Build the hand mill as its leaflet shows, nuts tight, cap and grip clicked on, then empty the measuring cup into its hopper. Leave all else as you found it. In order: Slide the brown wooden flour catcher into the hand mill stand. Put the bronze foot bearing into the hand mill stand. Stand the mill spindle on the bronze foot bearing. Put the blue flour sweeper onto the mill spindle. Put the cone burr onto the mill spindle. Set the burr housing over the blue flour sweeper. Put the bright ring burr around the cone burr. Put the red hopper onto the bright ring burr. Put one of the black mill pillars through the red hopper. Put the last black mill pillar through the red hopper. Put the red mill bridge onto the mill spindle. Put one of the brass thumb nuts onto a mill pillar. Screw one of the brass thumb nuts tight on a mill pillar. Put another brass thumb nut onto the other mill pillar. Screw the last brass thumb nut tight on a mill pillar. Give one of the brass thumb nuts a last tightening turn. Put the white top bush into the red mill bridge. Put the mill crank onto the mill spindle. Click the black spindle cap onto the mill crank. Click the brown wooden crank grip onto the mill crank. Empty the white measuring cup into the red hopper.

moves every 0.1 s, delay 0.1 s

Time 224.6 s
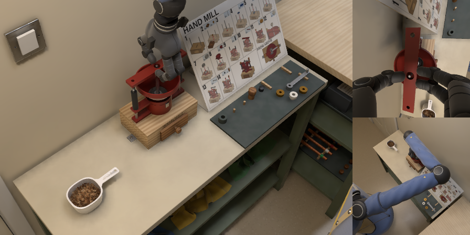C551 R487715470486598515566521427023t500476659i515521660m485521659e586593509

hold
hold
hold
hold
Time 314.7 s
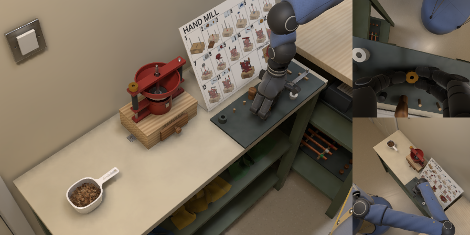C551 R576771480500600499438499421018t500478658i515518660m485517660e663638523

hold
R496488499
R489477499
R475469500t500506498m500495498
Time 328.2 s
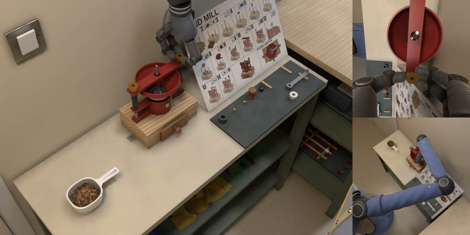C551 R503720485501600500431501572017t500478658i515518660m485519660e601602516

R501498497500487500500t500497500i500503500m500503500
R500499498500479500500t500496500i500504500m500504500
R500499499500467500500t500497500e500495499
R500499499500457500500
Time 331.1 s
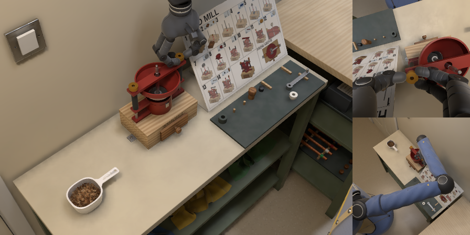C551 R503720485501600500406501466017t500478658i515517659m485518659e600597515

R500498496500548501500
R500498496500549500500
R500498496500549500500e498511502
R499498496501546500500e499508502
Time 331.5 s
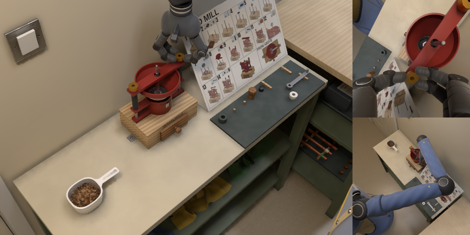C551 R503720485500600499407501538016t500479658i515517660m485518660e601601516

R500498496501528500500e499505501
R500498497500510500500
Rt500507497m500492497
hold
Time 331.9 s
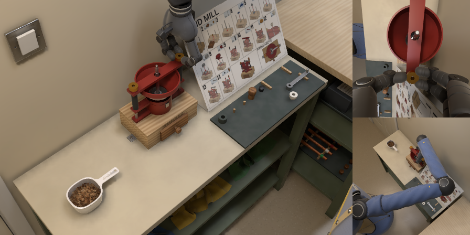C551 R503720485501600500432501573016t500479658i515518660m485519660e601602517

R500498499500500500500
hold
hold
R500499498
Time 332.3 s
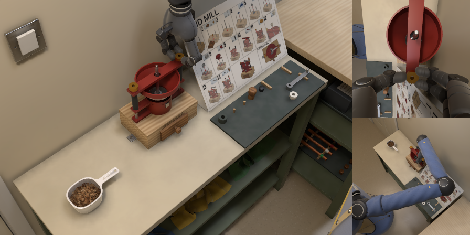C551 R503720485501600499432501574016t500479658i515518660m485518660e601602517

R500499499
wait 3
R500498498i500494498
R500498497500499500500t500503498i500497499m500497498
R500498497500497500500t500499500i500500499m500499500
R500498497501495500500t500498500i500501500m500501500
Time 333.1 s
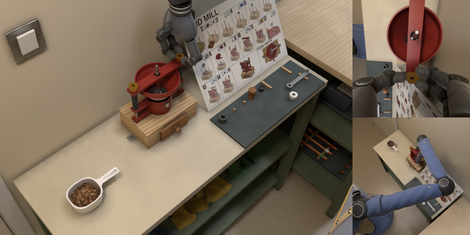C551 R503720485500600499432501573017t500479658i515518660m485518660e602602517

R500498497501493500500t500497500i500503500m500503500
R500498497500488500500t500496500i500504500m500504500
R501498498500480500500
R501499499500468500500t500499500m500502500e499494498
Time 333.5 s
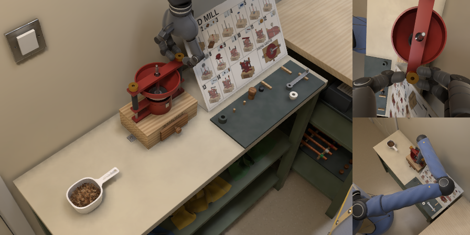C551 R503720484500600500422501562025t500475658i515522660m485522660e601602516

R501499499500458500500m500501499
R500498499500453500500i500501500
R500498500500452500500m500501500e497493497
R500498500500452500500i500501500
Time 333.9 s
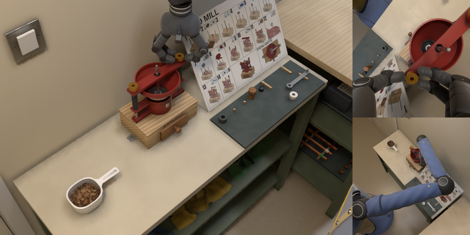C551 R503720485500600500400500504027t500474658i515523660m485523660e601599516

R500498500500452500500
R501498500500452500500e496492496
R500499500500452500500
R499498499501453500500
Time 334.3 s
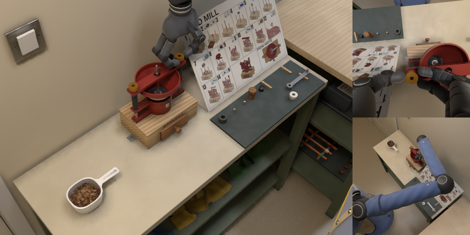C551 R503720485500600499423500437027t500474658i515524660m485524660e600595514

R500498499501469500500e497495497
R500498498500488500500
hold
R501499499500500500500
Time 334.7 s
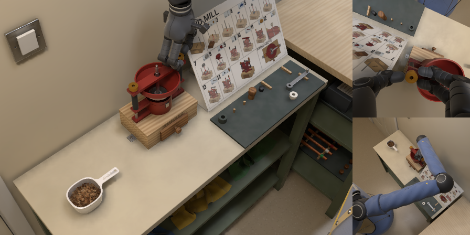C551 R503720485500600500451500413027t500474658i515524660m485524660e600592513

hold
Rt500503500i500497500m500497500
R500498498500501500500t500505500i500495500m500495500
R500498498500502500500t500505500i500495500m500495500
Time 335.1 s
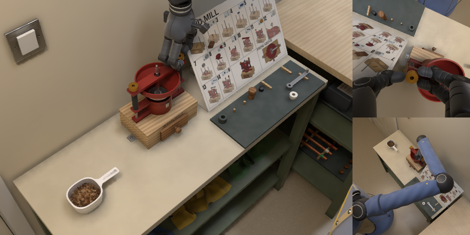C551 R503720486500600500451500413024t500476658i515523660m485523660e600592513

R500498498500503500500t500499500i500495500m500495500
R500498498500504500500i500495500m500495500
R500499498500506500500t500501499i500499499m500499499
R501499499501508500500t500506497i500498498m500498498
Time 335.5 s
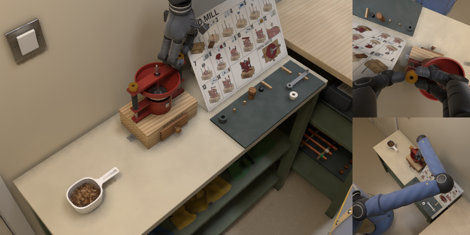C551 R503720485500600499447500415020t500476659i515518661m485518661e600592513

R501499499501513500500t500509496i500497497m500496497
R501498498500519500500t500509496i500495497m500494497
R501498498500530500500i500494498m500493498e502506503
R501498497500541500500
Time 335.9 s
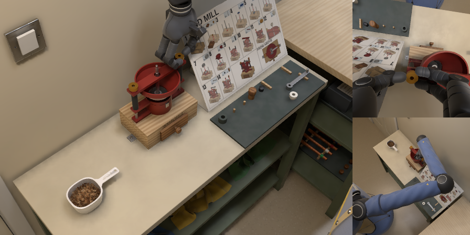C551 R503720485501600500428500431017t500479658i515518659m485518659e600594514

R501498497500547500500t500508497e502511504
R501498497500548500500m500493497
R501498497501549500500e502511504
R500498497501549500500
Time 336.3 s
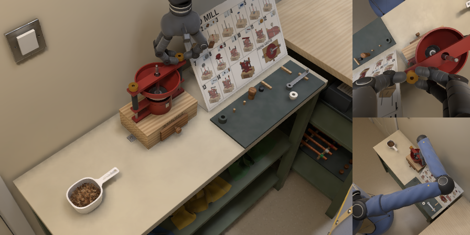C551 R503720485501600499400501493016t500479658i515517660m485518660e601597515

R500498496500548500500e500511503
R500498496500548500500e501509503
R500498496501545500500e499509502
R500498497501528500500e500507502
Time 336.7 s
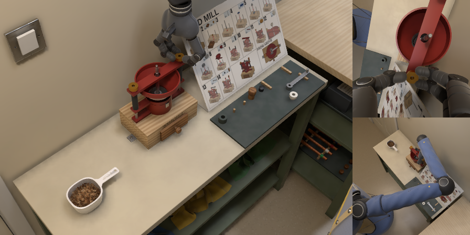C551 R503720485501600499421501561016t500479658i515518660m485518660e601601516

R500498497500510500500
hold
hold
R500498498500500500500
hold
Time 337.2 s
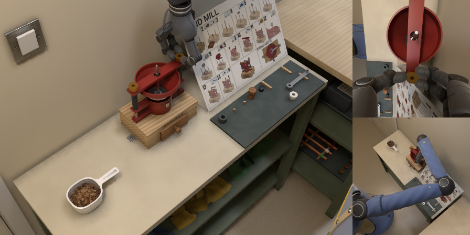C551 R503720485501600499432501574016t500479658i515518660m485519660e601603517

hold
hold
R500498498501498500500t500504498i500496498m500495498
R500498497501497500500t500501500i500499500m500499500
R500498497500495500500t500499500i500501500m500501500
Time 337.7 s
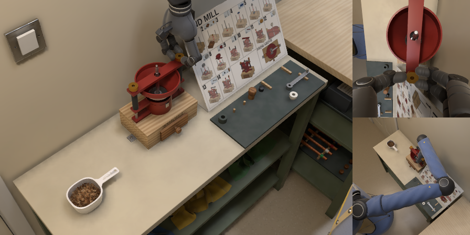C551 R503720485501600499432501574017t500479659i515518660m485519660e601603517

R500499497500492500500t500497500i500502500m500502500
R501499498500486500500t500496499i500503499m500503499
R501499498500479500500t500496500i500504500m500504500
R500498499500468500500t500498500i500503500m500503500e500495499
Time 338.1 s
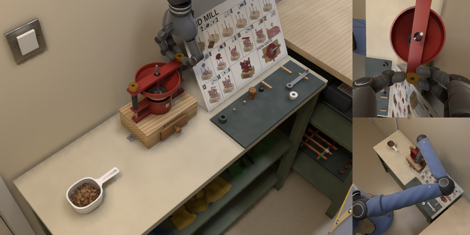C551 R503720484501600499424501565022t500476659i515520660m485522661e601602517

R500498499500458500500m500502500
R500498499500452500500i500502500e499492498
R501499500500452500500i500501500
R500498500500452500500e498492497
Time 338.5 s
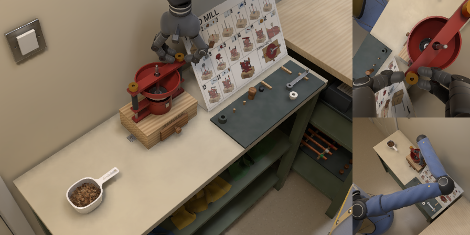C551 R503720485501600499401501513027t500474659i515523660m485524661e601599516

R501499500500452500500
R500498499500452500500m500499500e498492497
R500498500500453500500
R499498499500454500500e497492497
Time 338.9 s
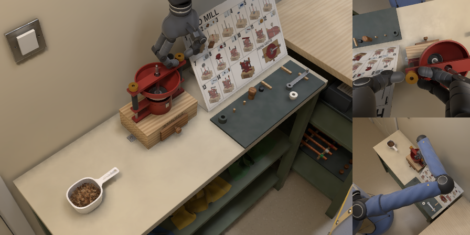C551 R503720485501600499417500444028t500474659i515524660m485525661e600595514

R500499499500468500500
hold
R500498499501498500500
hold
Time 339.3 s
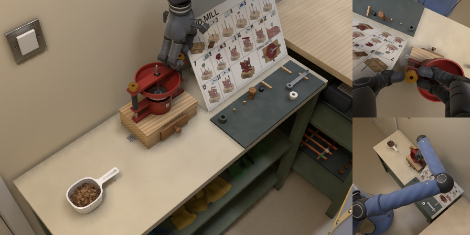C551 R503720485501600499451500413027t500474659i515524660m485524660e600592513

Rt500503500i500497500m500497500
R501499498500501500500t500505500i500495500m500494500
R501499498500502500500i500495500
R500499498500503500500t500499500i500495500m500494500
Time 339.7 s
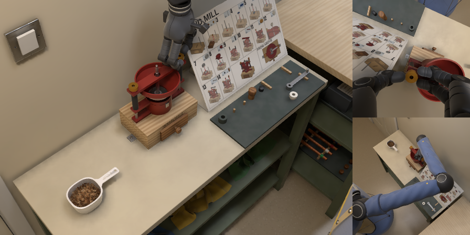C551 R503720485501600500451500413023t500476659i515522660m485521661e599592513

R500499498500504500500i500495500m500498500
R500499498500506500500t500500499i500499499m500499499
R501498498500508500500t500505498i500498498m500497498
R501498499500513500500t500508496i500497497m500495497
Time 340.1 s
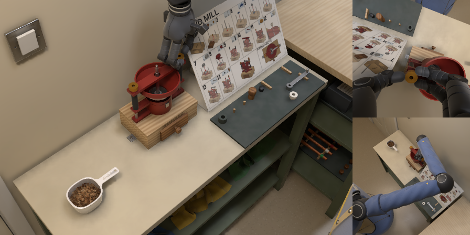C551 R503720485501600500445500416020t500475659i515517660m485518661e599593513

R501498498500519501500t500507497i500497498m500496498e502505502
R501498498500530501500i500496499m500495498
R501498498500541500500t500507498m500494498
R501498497500547500500t500508497i500495498m500493497e499510502
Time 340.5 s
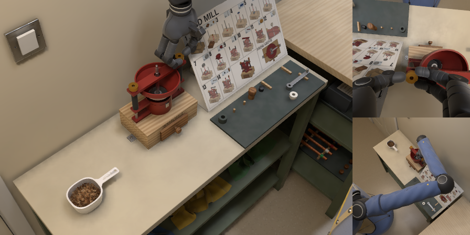C551 R503720485500600499423500436017t500477658i515517659m485517660e601595514

R500498497501549500500i500494497m500492496
R501498497501549500500t500508496
R501498497500548500500t500509496i500494498m500491497e501511503
R500498497500548500500
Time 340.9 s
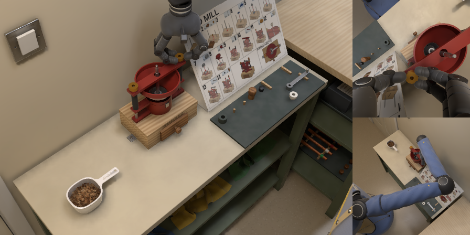C551 R503720485500600500400500503016t500478658i515516659m485517660e601599516

R500498496500549500500e499509502
R500498496500545500500e499509502
R500498496500528500500e500507502
hold
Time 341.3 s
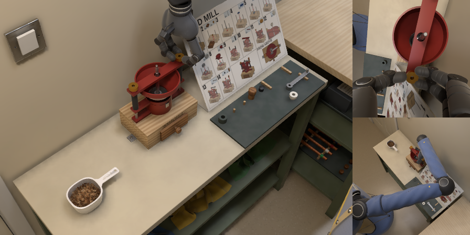C551 R503720485501600499426501567016t500479658i515517660m485518661e601602517

R501498497501501500500
hold
hold
R500498499500500500500
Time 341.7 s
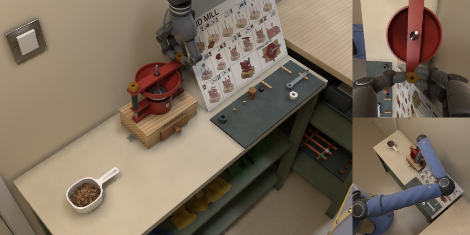C551 R503720485500600500433500574016t500479658i515517660m485518661e601603517

hold
R501498498
hold
R500499499
hold
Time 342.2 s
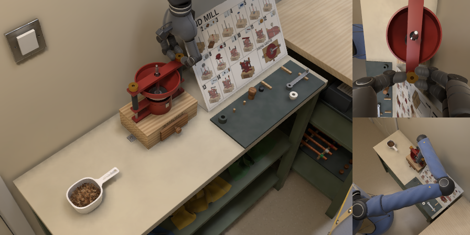C551 R503720485500600500433500574016t500479659i515517660m485518661e601603517

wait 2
Rt500507496m500491495
R501498497500499500500t500504499i500497499m500496498
R501498497500497500500t500499500i500500501m500500501
R501498497500495500500t500498500i500502500m500501500
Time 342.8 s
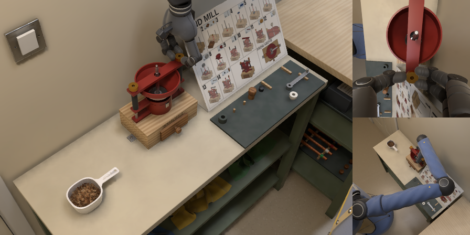C551 R503720485500600500432500573017t500478659i515517661m485518661e601603517

R501499497500493500500t500497500i500503500m500502500
R501499497500487500500t500496499i500503499m500503499
R500499498500480500500i500506499m500506499
R500499499500468500500t500499500e498495498
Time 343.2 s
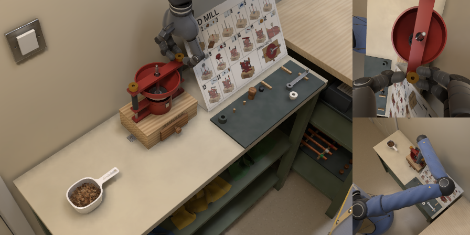C551 R503720485500600500421500562024t500475658i515521661m485521661e602603517

R501498499500458500500i500503500m500504499
R500498499500453500500m500501499
R501499500500452500500m500499500e497493497
R500498500500452500500
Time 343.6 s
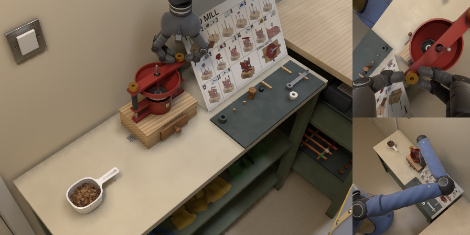C551 R503720485500600499400500504029t500474659i515525660m485526660e601600516

R500497499500452500500
R500499499501452500500e497493497
R500499500501452500500
R499498499500453500500e497491496
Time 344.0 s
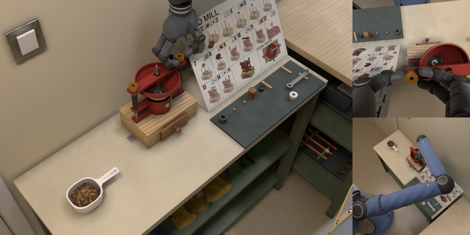C551 R503720485500600500423500437028t500474659i515525660m485524660e600596515

R500498499500469500500
R500498499500488500500
hold
hold
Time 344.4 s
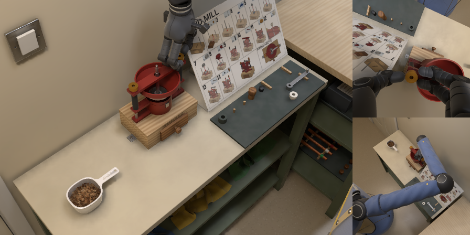C551 R503720485500600500451500413028t500474659i515525660m485524660e600593513

Rt500502500i500497500m500497500
R500498498500502500500t500505500i500495500m500495500
R500498498500504500500i500495500m500495500
R501498499500505500500t500499500i500495500m500495500
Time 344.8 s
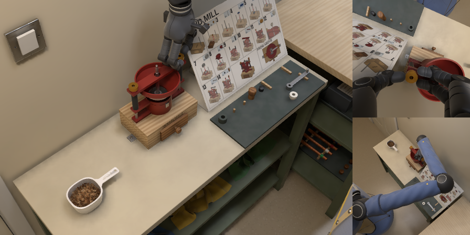C551 R503720485500600499449500414022t500476659i515521660m485521660e600593513

R501498498501506500500i500495500m500495500
R500499498501509500500i500495500m500499500
R500499498500514500500t500502499i500499499m500498499
R501498499500520500500t500507497i500498498m500497497
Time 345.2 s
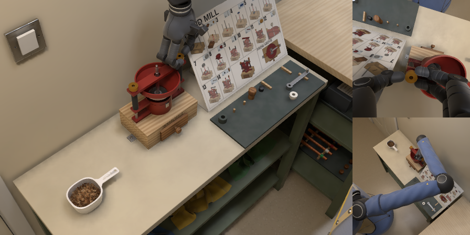C551 R503720485500600500439500420020t500475659i515516660m485518661e600593514

R501498499500532500500t500508497m500496498e501508503
R501499498500543500500t500507497i500497498m500495498
R501498497500548500500t500506497i500496498m500494498e501509503
R501498497500549500500t500507497i500495498m500494497
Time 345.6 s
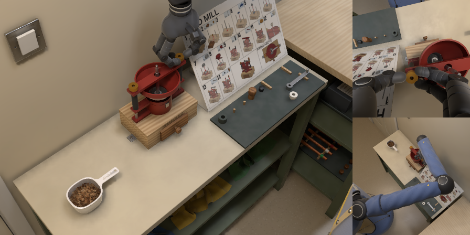C551 R503720485501600499408500461017t500478658i515517659m485518660e601597515

R500498497501549500500
R500498497501548500500t500508497i500494498m500491497e501510503
R500498497500548500500
R500498497500548500500e501509503
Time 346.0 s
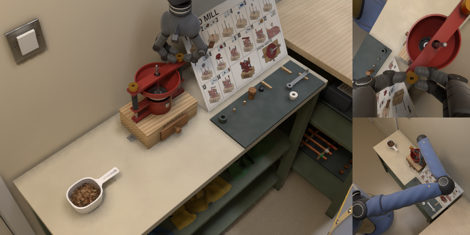C551 R503720485501600500406501533016t500479658i515516660m485518660e601600516

R500498497500543500500
R500498497501525500500
R501499497
hold
